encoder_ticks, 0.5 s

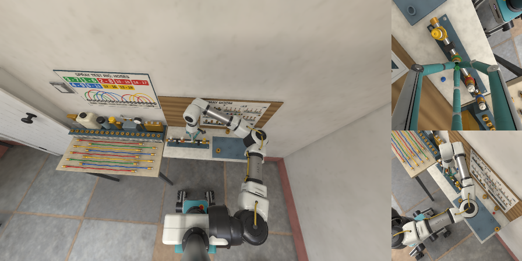R joints 91 21 -78 87 -95 100 129, 537 22 105, 0 0 -100, -45 89 0, 9, tips 0 -11 199, 9 5 200, -9 5 200. Torso joints 281. Base. Camera 126 -4 980, 47 1 -88, 1 -100 0
3085,2284,1157,3039,969,3187,3513,9,0,-11,199,9,5,200,-9,5,200,281,0,0,2048

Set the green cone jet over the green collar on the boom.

3084,2284,1157,3040,969,3186,3513,21,0,-17,200,15,9,200,-15,9,200,281,0,0,2048
